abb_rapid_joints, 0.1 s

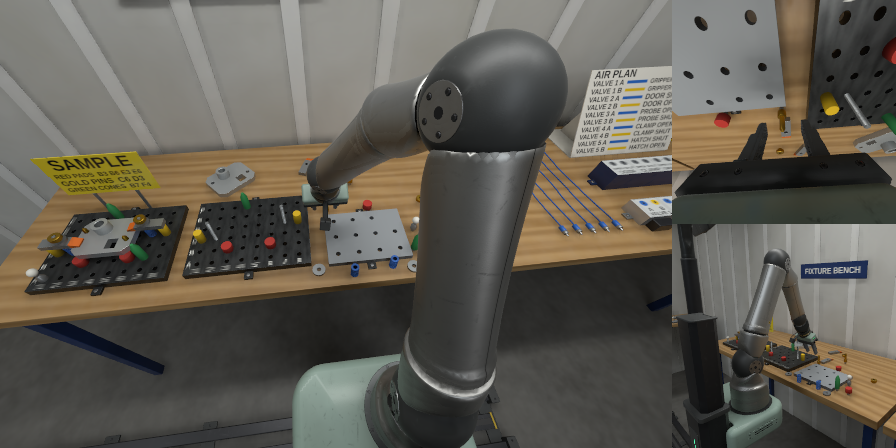R joints 5 19 24 124 -52 19 63, 530 112 104, 45 0 -89, 1 100 0, 48. Torso joints 510. Base. Camera 8 141 666, 62 -7 -78, -12 -99 0
MoveAbsJ [4.7,19.0,23.8,123.9,-51.7,19.3,63.2], vmax, fine, tool0;
g_MoveTo 47.7;
Set_torso [510.0];
Set_base [0.0,0.0,0.0];

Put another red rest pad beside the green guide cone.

MoveAbsJ [17.5,22.9,31.9,117.2,-34.7,27.8,39.1], vmax, fine, tool0;
